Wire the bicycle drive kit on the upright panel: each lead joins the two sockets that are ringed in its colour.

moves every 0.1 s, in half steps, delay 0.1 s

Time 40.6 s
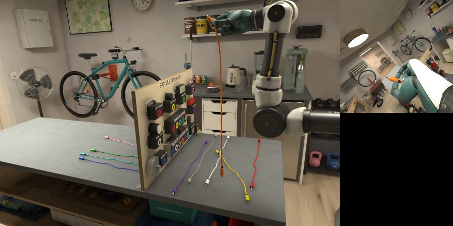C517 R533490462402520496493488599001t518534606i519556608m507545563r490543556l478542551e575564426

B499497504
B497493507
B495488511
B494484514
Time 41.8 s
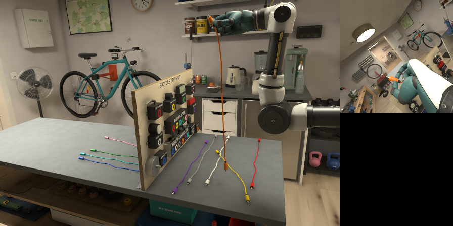C517 R534490463404520480477488597001t518534606i519556608m507545563r490543556l478542551e581564434

B484454542
B483452544
B483451545
B483451546
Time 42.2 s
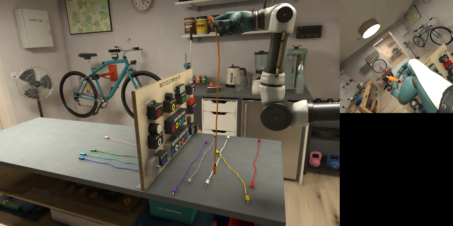C517 R534490464407520468466488593001t518534606i519556608m507545563r490543556l478542551e585564441

Rt499504498 B483450547
B482449548
B482448548
B482448548
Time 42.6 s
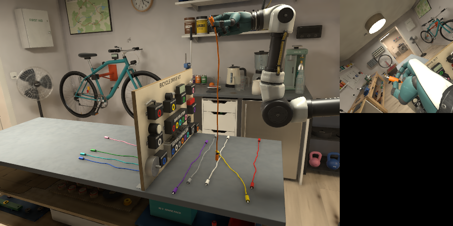C517 R534490464412520456453488588001t517534606i519556608m507545563r490543556l478542551e588564448

B482448547
B482450546
B482450546
B483451545
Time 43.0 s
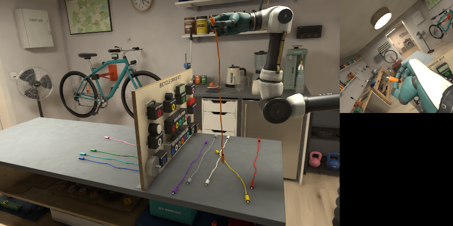C517 R535490466419520445442488581001t517534606i519556608m507545563r490543556l478542551e590564457

B484454543
B485457540
B485459538
B486461536
